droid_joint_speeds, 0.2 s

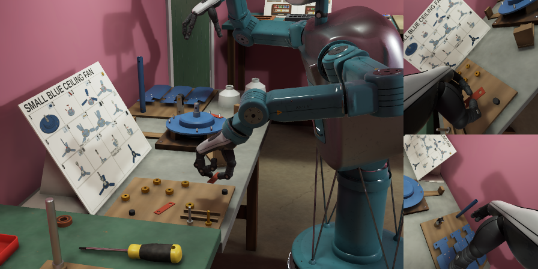R joints 99 43 -30 116 73 -115 39, 537 -231 272, 0 0 -100, 97 26 0, 96, tips 15 -12 123, 21 106 124, 4 106 125. L joints 87 102 -74 109 102 -47 -17, 483 483 58, -2 0 -100, -94 35 2, 4, tips 18 -32 107, 19 -59 108, 6 -44 65. Torso joints 97. Base. Camera 449 1633 616, 5 -93 -36, -100 -5 -2

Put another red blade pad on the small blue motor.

[0.00, 0.00, 0.00, 0.00, 0.00, 0.00, 0.00, 0.00, 0.000, 0.000, 0.000, 0.000, 0.000, 0.000, 0.000, 0.000, 0.000, 0.06, -0.34, 0.53, 0.38, -0.57, -0.57, 1.09, 1.00, 0.000, 0.000, 0.000, 0.000, 0.000, 0.000, 0.000, 0.000, 0.000, 0.000, 0.000, 0.000, 0.00]
